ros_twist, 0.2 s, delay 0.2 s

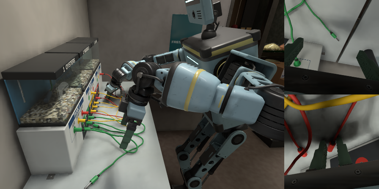R 624 -227 17, 42 -26 -87, 50 86 -2, 21. L 494 406 198, 33 1 -94, -1 100 1, 110. Base. Camera 478 856 545, -8 -90 -42, -100 7 3

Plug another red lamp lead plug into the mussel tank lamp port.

right_twist: {linear: {x: 0.031, y: -0.024, z: 0.000}, angular: {x: 0.00, y: 0.00, z: -0.11}}
right_gripper: {position: 0.021}
left_twist: {linear: {x: 0.000, y: 0.000, z: 0.000}, angular: {x: 0.00, y: 0.00, z: 0.00}}
left_gripper: {position: 0.110}
cmd_vel: {linear: {x: 0.000, y: 0.000}, angular: {z: 0.00}}
